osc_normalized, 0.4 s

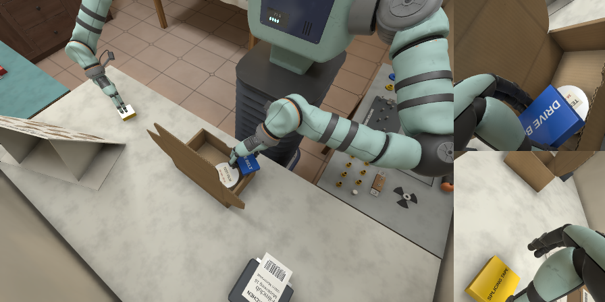R 456 -464 70, 0 1 -100, 32 95 1, 78, tips 12 -6 105, 18 85 105, 3 84 105. L 406 79 129, 0 0 -100, -86 51 0, 51, tips 13 -3 104, 18 -65 105, 3 -66 105. Base. Camera 660 216 684, -39 -31 -87, -59 80 -2

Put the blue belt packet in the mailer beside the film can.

[-0.001, 0.005, -0.007, 0.000, 0.000, 0.000, -0.93, 0.000, 0.000, 0.000, 0.000, 0.000, 0.000, 0.000, 0.000, 0.000, 0.113, -0.537, 0.049, -0.002, 0.002, 0.457, 0.12, 0.000, 0.000, 0.000, 0.000, 0.000, 0.000, 0.000, 0.000, 0.000, 0.000, 0.000, 0.000]
